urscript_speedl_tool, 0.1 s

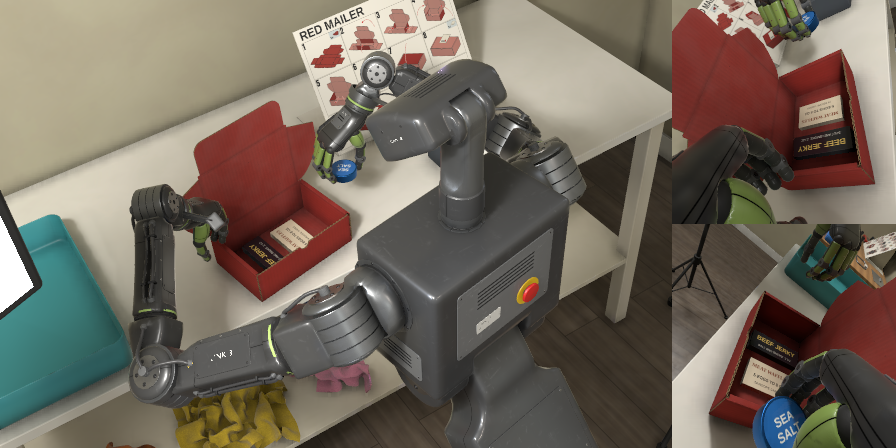R -92 1240 1433, 1 100 -1, -87 0 -49, 47, tips 15 14 124, 21 75 125, 4 77 125, -12 69 122, -27 71 109. L -342 1228 1229, 0 100 0, -38 0 -92, 34, tips 15 -22 125, 21 -71 125, 4 -71 125, -13 -72 121, -27 -74 109. Base. Camera 1391, -6 69 72, 100 9 0

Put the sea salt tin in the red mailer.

speedl(in_tool([-0.023, 0.255, 0.036, 0.04, 0.01, -0.46]), a=5) # right
rq_move(170) # right
set_thumb([0.000, 0.000, 0.000]) # right
set_index([0.000, 0.000, 0.000]) # right
set_middle([0.000, 0.000, 0.000]) # right
set_ring([0.000, 0.000, 0.000]) # right
set_little([0.000, 0.000, 0.000]) # right
speedl(in_tool([-0.002, 0.004, 0.000, 0.00, 0.00, 0.00]), a=5) # left
rq_move(166) # left
set_thumb([0.000, 0.000, 0.000]) # left
set_index([0.000, 0.000, 0.000]) # left
set_middle([0.000, 0.000, 0.000]) # left
set_ring([0.000, 0.000, 0.000]) # left
set_little([0.000, 0.000, 0.000]) # left
set_base([0.000, 0.000, 0.00])
